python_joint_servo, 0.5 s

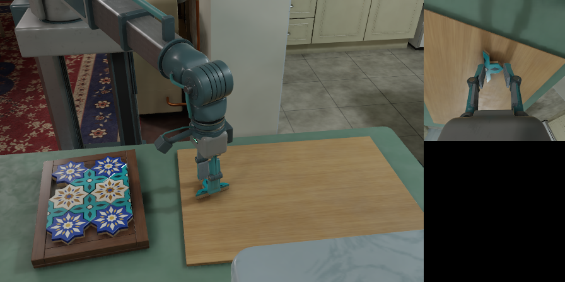R joints -29 86 130 129 0 -86 -80, 677 347 37, 0 0 -100, -94 -33 0, 38. Torso joints 545. Camera 1363 269 637, -80 10 -59, 13 99 0
arm.servo_j([-0.505, 1.501, 0.130, 0.129, 0.002, -1.505, -1.401])
arm.gripper.move(0.038)
torso.move(0.545)

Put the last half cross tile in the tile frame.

arm.servo_j([-0.467, 1.558, 0.120, 0.119, 0.002, -1.561, -1.206])
arm.gripper.move(0.028)
